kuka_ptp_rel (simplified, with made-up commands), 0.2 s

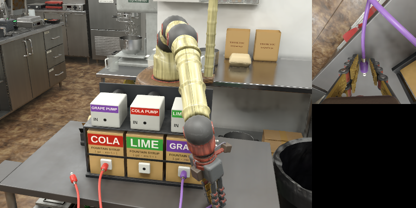R joints -20 68 11 41 16 69 53, 738 339 26, -22 19 -96, -64 -77 0, 28. Torso joints 293. Base. Camera 1604 412 697, -89 -27 -38, -29 96 0

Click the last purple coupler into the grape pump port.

PTP_REL {A1 0.03, A2 0.31, A3 -0.20, A4 -0.28, A5 -0.06, A6 0.41, A7 0.07}
GRIP(0.1)
